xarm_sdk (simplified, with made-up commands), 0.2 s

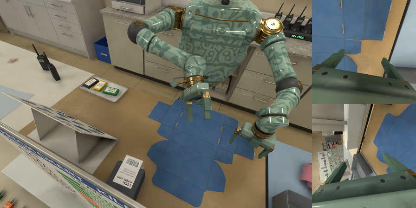R 611 -7 257, 78 30 -55, -43 -39 -81, 110. L 577 227 109, 0 -1 -100, 29 96 -1, 110. Base. Camera 1026 -59 717, -67 -18 -72, -30 95 4
right.set_servo_cartesian([611.0, -7.1, 256.9, -124.2, -10.0, -62.2])
right.set_gripper_position(850)
left.set_servo_cartesian([576.7, 227.1, 108.5, -179.7, 0.0, 163.4])
left.set_gripper_position(850)
base.move(0.0, 0.0, 0.0)

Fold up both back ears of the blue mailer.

right.set_servo_cartesian([594.3, -66.0, 199.4, -140.1, 1.6, -80.7])
left.set_servo_cartesian([576.7, 227.2, 108.6, -179.7, 0.0, 163.4])
